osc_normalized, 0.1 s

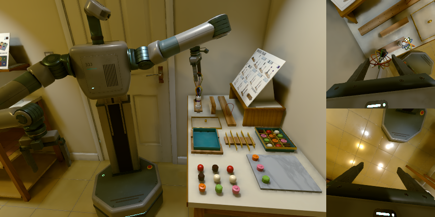R 465 -236 78, 0 0 -100, 0 100 0, 128. L -116 640 210, -3 14 -99, 80 -59 -11, 83. Base. Camera 1152 160 635, -88 14 -45, 18 98 -6

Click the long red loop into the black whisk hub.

[0.000, 0.000, 0.000, 0.000, 0.000, 0.000, -1.00, 0.000, -0.007, 0.033, 0.000, 0.000, 0.000, -0.38, 0.000, 0.000, 0.000]
